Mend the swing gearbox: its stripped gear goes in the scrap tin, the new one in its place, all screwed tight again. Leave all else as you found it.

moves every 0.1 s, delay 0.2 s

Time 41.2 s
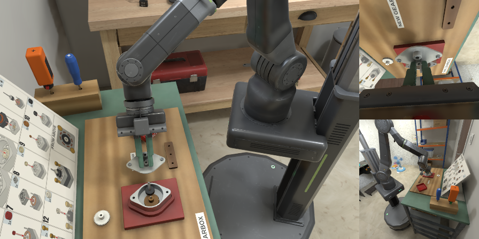C547 R478658359508583445599501515011e532538413

R501511504
hold
hold
hold
hold
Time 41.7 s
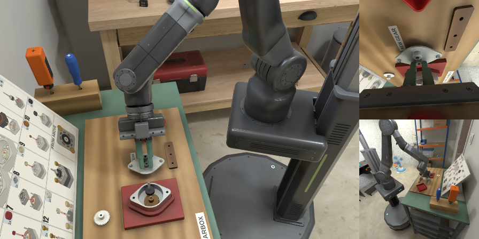C547 R478667364508583445599500515011e526541411

R500506500
R500512500
R500512501
R501508501500500500515
R501504501
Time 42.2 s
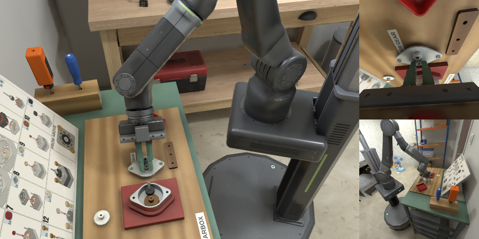C547 R477670364508583445599500515011e524543410

hold
hold
hold
hold
hold
